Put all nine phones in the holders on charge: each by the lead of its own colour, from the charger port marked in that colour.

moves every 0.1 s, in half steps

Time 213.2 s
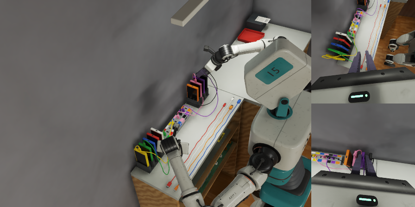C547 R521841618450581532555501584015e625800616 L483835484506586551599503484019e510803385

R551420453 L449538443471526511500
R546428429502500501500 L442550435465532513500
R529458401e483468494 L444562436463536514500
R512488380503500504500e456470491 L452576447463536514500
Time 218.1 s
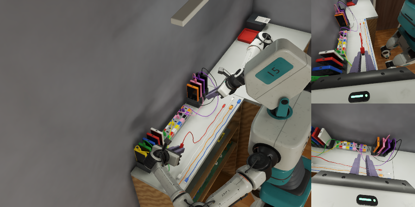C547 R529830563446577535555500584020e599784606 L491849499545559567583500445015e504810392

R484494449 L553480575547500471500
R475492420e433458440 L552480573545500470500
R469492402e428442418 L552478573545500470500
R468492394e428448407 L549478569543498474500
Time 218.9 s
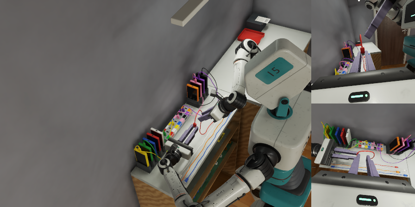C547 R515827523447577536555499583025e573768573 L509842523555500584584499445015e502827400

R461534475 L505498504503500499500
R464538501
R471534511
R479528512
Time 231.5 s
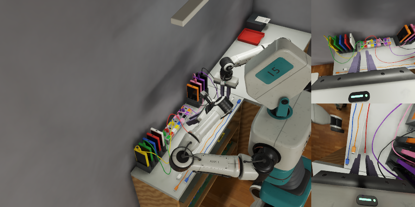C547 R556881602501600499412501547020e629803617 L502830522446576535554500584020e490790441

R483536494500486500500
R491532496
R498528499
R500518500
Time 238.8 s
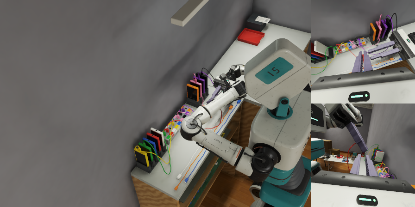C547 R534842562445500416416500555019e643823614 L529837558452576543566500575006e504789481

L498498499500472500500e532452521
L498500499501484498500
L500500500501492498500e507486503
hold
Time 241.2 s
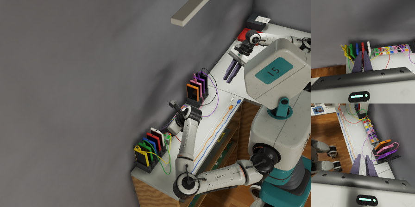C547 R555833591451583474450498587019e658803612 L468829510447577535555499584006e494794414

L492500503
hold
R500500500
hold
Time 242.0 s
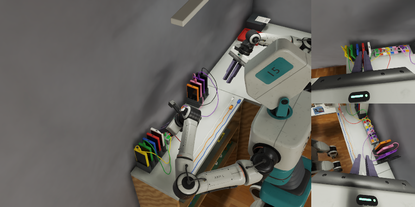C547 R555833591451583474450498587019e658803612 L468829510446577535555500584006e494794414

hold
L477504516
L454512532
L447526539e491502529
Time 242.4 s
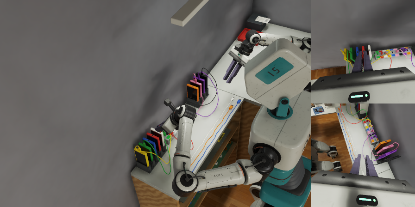C547 R555833591451583474450498587019e658803612 L462831515447577535555500584006e493794417

L451536534e492510523
L462544524e492520516
L471550515e495522506
L481540509
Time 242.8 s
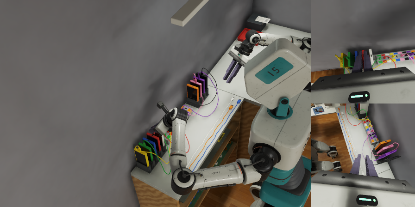C547 R555833591451583474450498587019e658803612 L454841520446577535555500584006e491797421

L486526507
L493514506
hold
hold
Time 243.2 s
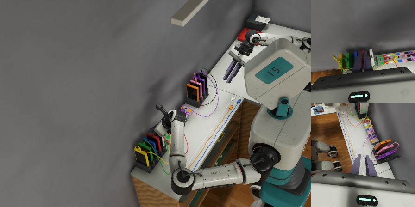C547 R555833591451583474450498587019e658803612 L453843521446577535555500584006e491799422

hold
hold
hold
hold
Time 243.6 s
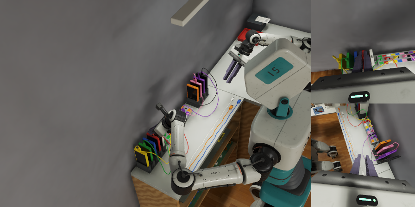C547 R555833591451583474450498587019e658803612 L453843521446577535555500584006e491799422

L501504498
L501508498
L501512498
L501514498
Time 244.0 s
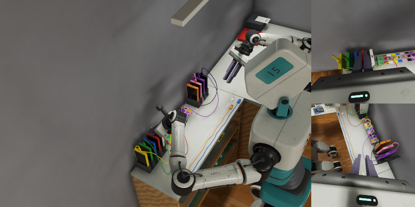C547 R555833591451583474450498587019e658803612 L453844520446576536554499584006e491800422

L501516498
L503520499
L504526497
L504530497
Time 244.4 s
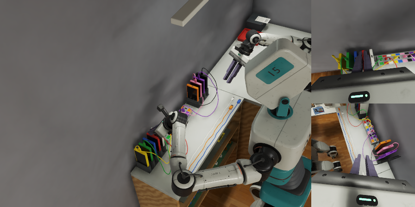C547 R555833591451583474450498587019e658803612 L453844521444575537555499584006e491800421

L504534495
L504536495
L505540494
L505544494
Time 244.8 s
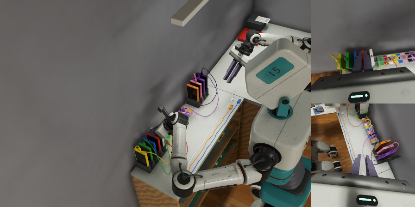C547 R555833591451583474450498587019e658803612 L453845521444574537555499584006e491801421

L505546494
L508546493
L510550493
L497504501500500500500
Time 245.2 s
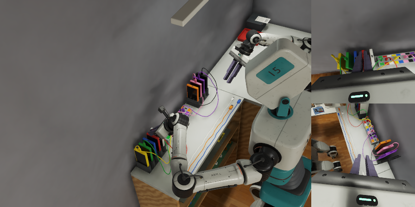C547 R555833591451583474450498587019e658803612 L453845521443573538554499584006e491801420

L496504500499500497500
hold
L500504500
hold
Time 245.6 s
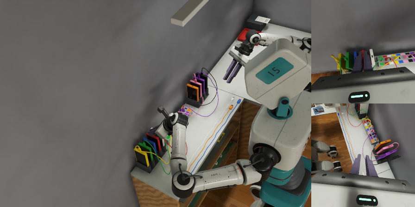C547 R555833591451583474450498587019e658803612 L453845521444574537554499584006e491802420

hold
hold
L498504499500500500510
L498504499500500500509
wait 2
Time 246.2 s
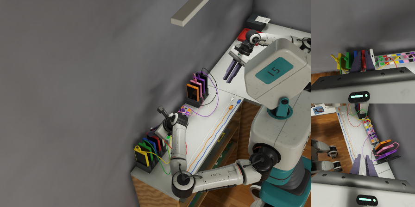C547 R555833591451583474450498587019e658803612 L453846520444574537554499584015e491802420

L500498500
R494500493500508500500 L514482493
R485498484499518502500 L531458481500500500509
R476496471500530504500 L549438466498502499500
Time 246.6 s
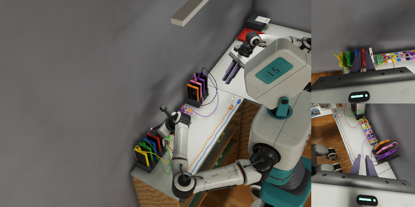C547 R552833589448583478458498591019e658803612 L457840518444574537555499584015e491800419

R467494462500542504500 L561428454496506500500
R461494455498548504500 L561452445487520499500
R458494454497552505500 L548492439480538495500
R458496454497552505500 L538520438475548493500
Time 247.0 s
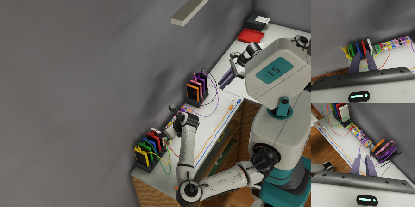C547 R544832580441581498493497600019e649801615 L469833505452578540570506571024e496797407

R458494454499552506500 L532528440472550494500e530504441
R458494454499554506500e374458501 L532532440472552494500
R458494454497554505500e361450486 L532532440472552494500
R459494455497550505500e363452472 L532532440472550494500
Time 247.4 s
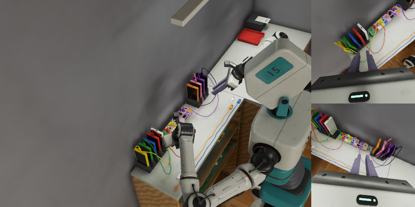C547 R535830570441578521532498595019e623792615 L476839492471588537592515537024e502798396

R464494459497546505500e375458460 L531532442472550494500
R472494469497536505500e406470461 L529534443472552494500
R481498478500526504500e436478468 L527538446472552494500
R490498489501514503500 L520546461471552495500
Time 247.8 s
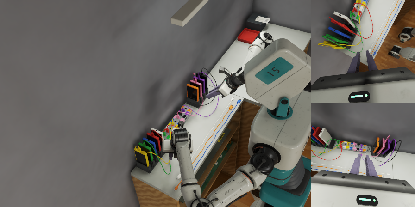C547 R529830564445577534553500585019e601785607 L481846481485595528599515502024e505800391

L509558476471552495500
L501568487471552495500
R500502500 L497572492471550495500
L496576494474546494500
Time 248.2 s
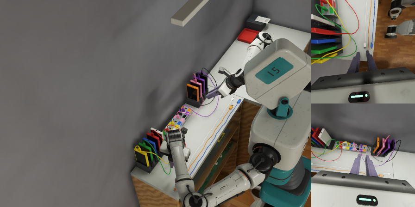C547 R529830563446576535554500584019e599784606 L482862477498600508590506458024e500802398

L497576496478540494500
L499570497487526499500
L498560499
L500538500
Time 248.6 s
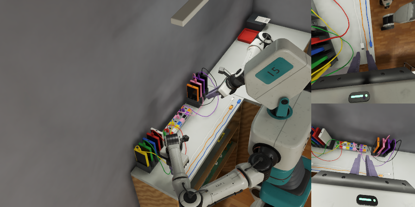C547 R529830563446576535554500584019e599784606 L482876477500600500583500444024e497806403

hold
hold
hold
hold
L502520505498498499500
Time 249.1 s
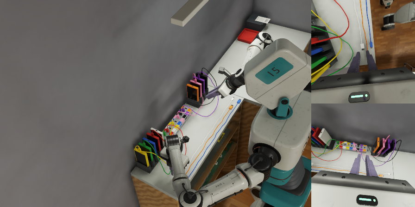C547 R529830563446576535554500584019e599784606 L482877477500600501583501444024e497807403

L505538509
L505542509500498500500e495506511
L504536506
L501530503
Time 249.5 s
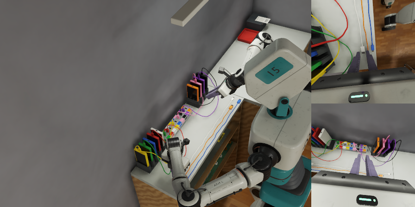C547 R529830563446576535554500584019e599784606 L483885479500600500584500445024e496808405

L502526501
L500514500
hold
L500506500500500500476
hold
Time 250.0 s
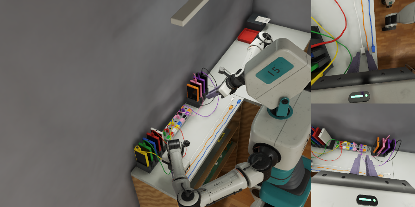C547 R529830563446576535554500584019e599784606 L483888479500600500584500445024e496809406

hold
hold
hold
hold
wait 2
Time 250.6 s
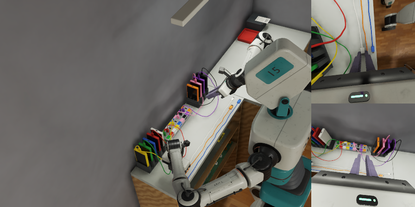C547 R529830563446576535554500584019e599784606 L483888478500600499584499445015e496810406

L497476501
L498444504504500500500
L501412507512500492500
L503394512523500484500
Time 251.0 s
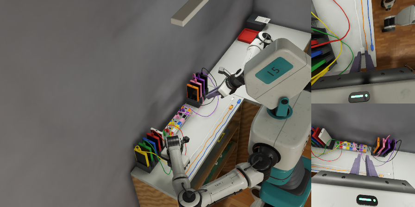C547 R529830563446576535554500584019e599784606 L483877479502600504584501445015e497807403

L505392522532500478500
L512402532539500474500
L521430545541500473500
L530458554544500472500
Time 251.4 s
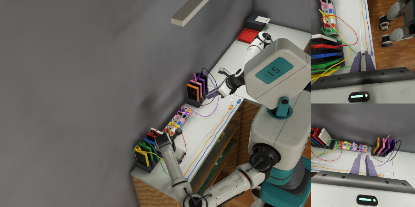C547 R529830563446576535554500584019e599784606 L486856486520593530584500445015e501805397

L535474558547500471500
L537478559547500469500
L536478561547500469500e509512486
R499500497498500499506 L534478560547500471500e505514494
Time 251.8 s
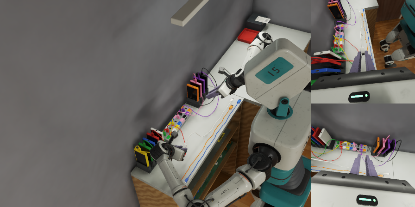C547 R529830563446576535554500584019e599784606 L494851499539571559584500445015e503808393

R491498476 L537478559547500471500
R484496449 L537480559545500470500
R475494420e435450441 L535478558545500470500
R470492402e426442422 L535478558547500471500
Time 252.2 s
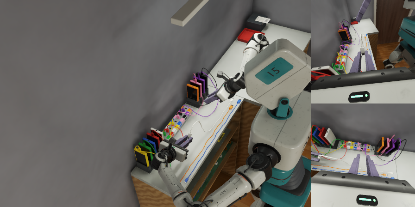C547 R526829553446577535554500584025e591780599 L501846512551537577583500445015e503814394

R468490394e425454410 L533480553543498474500
R468492393e437454402 L529482547538498476500
R468492394e448456399 L523484537528500482500
R467496401 L515490525519500487500
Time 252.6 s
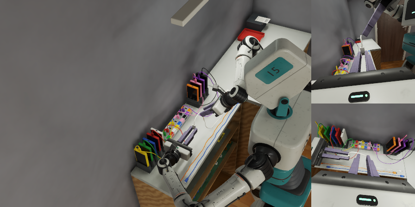C547 R518827530447577535555500584025e576769578 L507843522555506584584500445015e501823399

R462514436 L508496511510500493500
R459534474
R466540502
R474534512499500502500
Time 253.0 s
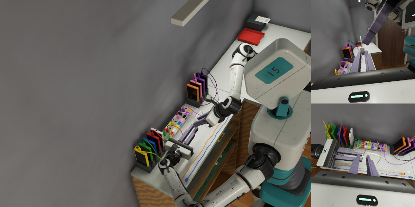C547 R510833522447577535555500584025e569772569 L509842523555500584584500445015e501825400

R478528514
R482524511
R490516507
R496506503500500500475
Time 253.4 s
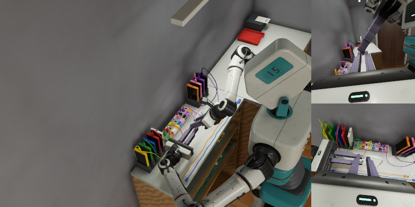C547 R507838524446577535555500584025e568775571 L509842523555500584584500445015e501825400

R500500500
hold
hold
hold
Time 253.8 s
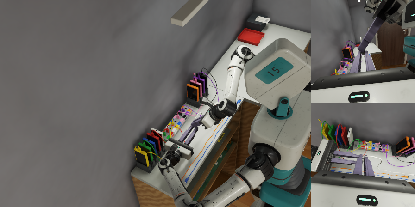C547 R507838524446577535555500584007e568775571 L509842523555500584584500445015e501825400

hold
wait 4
L499500502500500500513
hold
hold
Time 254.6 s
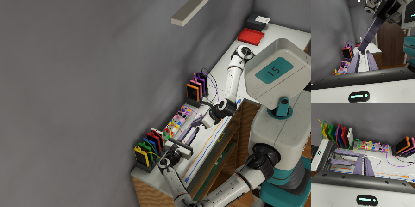C547 R507838524446577535555500584007e568775571 L508842524555500584584500445028e501825400

L500500500
L492500485
L475500460
R497506512 L462498440492496503500
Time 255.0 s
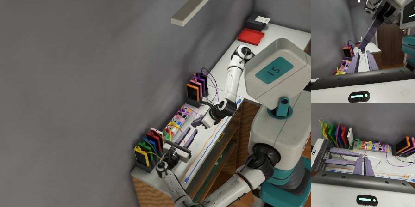C547 R507838525446577535555500584007e568775571 L505842518554501584584500446028e502824398

R491516533 L461492433479490508500
R477532549 L462488438465484513500
R459550556 L468486445455478516500
R442562553 L470486451451478519500
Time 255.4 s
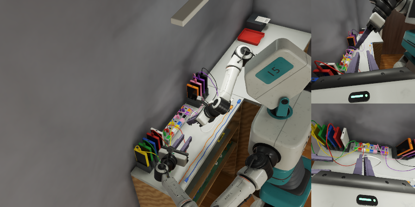C547 R500846535447577535555500583007e569779577 L497839505541530586591496458028e509813386

R439564546 L472484452451478519500
R447554537 L472484452450476517500
R461538528 L472486452450476518500
R477522516 L474488452450478517500
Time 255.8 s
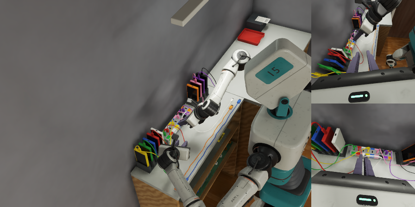C547 R490857543446577535555500583007e568788579 L491836494520565574597498476028e514807380

R490510507 L474488457455478516500
L476488462462480515500
L481490474473486512500
L490496484484492506500
